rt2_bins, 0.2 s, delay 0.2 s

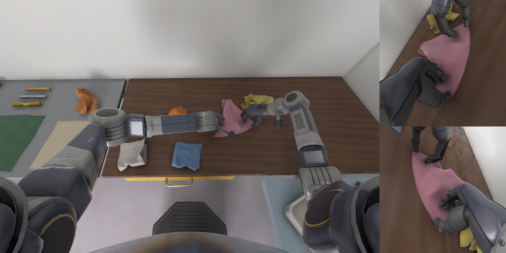R 540 -302 815, 0 0 -100, 48 88 0, 26, tips 15 27 124, 21 67 125, 4 68 125, -13 68 122, -28 70 109. L 494 -129 815, 0 0 -100, -83 55 0, 26, tips 15 -26 124, 21 -67 125, 4 -68 125, -12 -68 122, -28 -70 109. Base. Head 0 57. Camera 102 -1 1471, 54 0 -84, 0 -100 0

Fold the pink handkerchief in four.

0 128 128 128 128 128 128 182 128 128 128 128 128 128 128 128 128 128 128 128 128 128 128 128 127 131 128 128 128 220 128 120 126 128 133 127 128 130 128 128 130 128 128 130 128 128 128 128 128 128
